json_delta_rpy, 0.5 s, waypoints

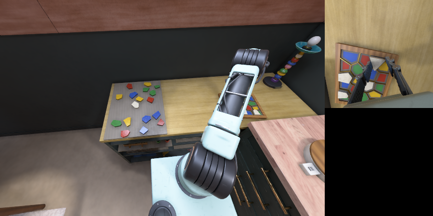R 524 -425 876, 0 0 -100, 94 34 0, 48. Base. Head -6 54. Camera -8 128 1540, 58 -6 -81, -10 -100 0

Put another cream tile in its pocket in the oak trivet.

{"arm": {"position": {"x": 0.3, "y": -0.2, "z": -10.2}, "rotation": {"roll": 0.0, "pitch": -0.1, "yaw": 0.6}, "grip": 0.29}, "base": {"forward": 0.0, "left": -0.3, "turn_left": 0.0}, "head": {"pan": -0.1, "tilt": -0.2}}
